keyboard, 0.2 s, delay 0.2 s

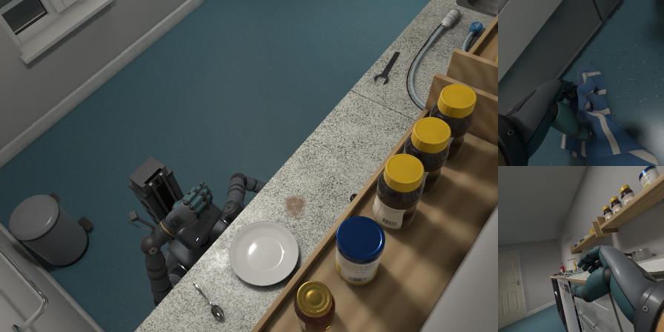R -317 1140 717, 45 13 88, 67 -70 -24, 40, tips 15 19 124, 21 74 126, 4 74 125, -13 76 122, -27 77 109. L -43 2114 1014, 2 100 -2, -50 2 87, 85, tips 15 4 125, 21 -97 126, 4 -97 125, -13 -96 121, -28 -96 107. Camera 2136, -11 82 56, 99 14 0

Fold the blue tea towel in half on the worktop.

L> x12 thumb 0 4 0 ring 0 1 0 little 0 1 0
